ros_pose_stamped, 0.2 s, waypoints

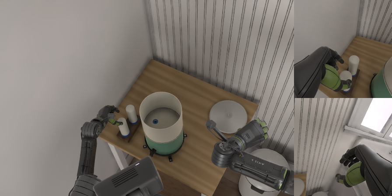R 460 -233 495, 53 -3 -85, 64 -64 42, 31, tips 15 24 125, 21 70 125, 4 70 125, -13 70 122, -27 72 109. L 475 350 202, 34 -43 -83, -80 -60 -2, 33, tips 15 -14 125, 15 -80 125, 6 -44 74, -10 -40 66, -22 -39 60. Base. Camera -187 -221 1771, 44 26 -86, 36 -93 -10
right_pose: {position: {x: 0.4597, y: -0.2328, z: 0.4954}, orientation: {x: 0.873, y: 0.403, z: 0.242, w: 0.128}}
right_gripper: {position: 0.0311}
right_thumb: {thumb_x: 0.0150, thumb_y: 0.0238, thumb_z: 0.1246}
right_index: {index_x: 0.0210, index_y: 0.0700, index_z: 0.1250}
right_middle: {middle_x: 0.0042, middle_y: 0.0697, middle_z: 0.1254}
right_ring: {ring_x: -0.0126, ring_y: 0.0705, ring_z: 0.1216}
right_little: {little_x: -0.0275, little_y: 0.0722, little_z: 0.1090}
left_pose: {position: {x: 0.4749, y: 0.3500, z: 0.2024}, orientation: {x: 0.854, y: -0.432, z: 0.262, w: 0.121}}
left_gripper: {position: 0.0328}
left_thumb: {thumb_x: 0.0149, thumb_y: -0.0137, thumb_z: 0.1245}
left_index: {index_x: 0.0153, index_y: -0.0795, index_z: 0.1253}
left_middle: {middle_x: 0.0062, middle_y: -0.0435, middle_z: 0.0743}
left_ring: {ring_x: -0.0097, ring_y: -0.0403, ring_z: 0.0661}
left_little: {little_x: -0.0216, little_y: -0.0391, little_z: 0.0597}
base: {forward: 0.0000, left: 0.0000, turn_left: 0.000}

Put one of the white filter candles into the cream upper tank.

right_pose: {position: {x: 0.4597, y: -0.2328, z: 0.4955}, orientation: {x: 0.873, y: 0.403, z: 0.242, w: 0.127}}
right_gripper: {position: 0.0315}
right_thumb: {thumb_x: 0.0150, thumb_y: 0.0230, thumb_z: 0.1246}
right_index: {index_x: 0.0207, index_y: 0.0705, index_z: 0.1251}
right_middle: {middle_x: 0.0048, middle_y: 0.0691, middle_z: 0.1246}
right_ring: {ring_x: -0.0125, ring_y: 0.0703, ring_z: 0.1215}
right_little: {little_x: -0.0273, little_y: 0.0725, little_z: 0.1091}
left_pose: {position: {x: 0.4715, y: 0.3510, z: 0.1813}, orientation: {x: 0.856, y: -0.430, z: 0.258, w: 0.127}}
left_gripper: {position: 0.0329}
left_thumb: {thumb_x: 0.0149, thumb_y: -0.0136, thumb_z: 0.1245}
left_index: {index_x: 0.0152, index_y: -0.0791, index_z: 0.1253}
left_middle: {middle_x: 0.0059, middle_y: -0.0439, middle_z: 0.0739}
left_ring: {ring_x: -0.0097, ring_y: -0.0403, ring_z: 0.0654}
left_little: {little_x: -0.0211, little_y: -0.0391, little_z: 0.0590}
base: {forward: -0.0001, left: 0.0000, turn_left: 0.000}
